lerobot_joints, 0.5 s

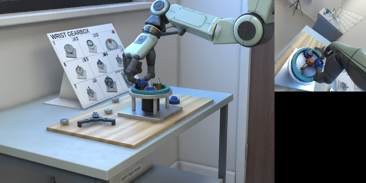R joints 0 8 95 39 -96 -80, 516 128 113, 4 2 -100, 7 100 3, 20, tips 22 28 129, 23 82 131, 8 53 80, -14 50 71. Torso joints 780. Camera -422 1288 451, 62 -75 -24, -78 -63 -2
{"j1.pos": 0.1, "j2.pos": 8.5, "j3.pos": 94.9, "j4.pos": 38.6, "j5.pos": -96.3, "j6.pos": -79.8, "grip.pos": 17, "thumb_x.pos": 22.1, "thumb_y.pos": 28.1, "thumb_z.pos": 129.0, "index_x.pos": 23.1, "index_y.pos": 82.0, "index_z.pos": 131.0, "middle_x.pos": 8.3, "middle_y.pos": 52.7, "middle_z.pos": 80.1, "ring_x.pos": -14.0, "ring_y.pos": 50.3, "ring_z.pos": 71.0, "t1.pos": 780.0}

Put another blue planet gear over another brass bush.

{"j1.pos": 0.2, "j2.pos": 7.5, "j3.pos": 94.2, "j4.pos": 38.3, "j5.pos": -93.6, "j6.pos": -79.4, "grip.pos": 14, "thumb_x.pos": 21.6, "thumb_y.pos": 29.9, "thumb_z.pos": 128.1, "index_x.pos": 23.6, "index_y.pos": 78.4, "index_z.pos": 129.8, "middle_x.pos": 8.3, "middle_y.pos": 52.7, "middle_z.pos": 80.6, "ring_x.pos": -14.0, "ring_y.pos": 50.3, "ring_z.pos": 72.0, "t1.pos": 780.0}
